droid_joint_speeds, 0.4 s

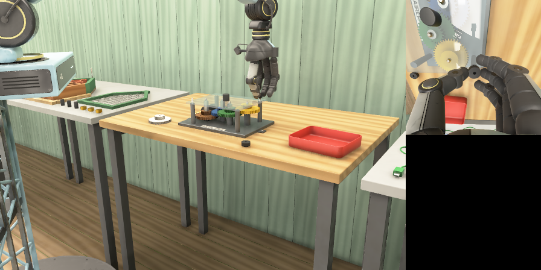R joints -7 47 7 89 -8 45 -22, 790 159 124, 0 0 -100, 77 64 0, 21, tips 0 -21 175, 30 13 176, 0 23 179, -30 13 176. Torso joints 545. Base. Camera 354 -1092 387, 17 94 -30, 98 -19 -3

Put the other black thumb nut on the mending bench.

[0.00, -0.03, 0.00, -0.01, 0.00, 0.04, 0.00, 0.96, 0.000, 0.000, 0.000, 0.000, 0.000, 0.000, 0.000, -0.003, -0.002, 0.000, 0.000, 0.000, 0.000, 0.000, 0.000, 0.000]
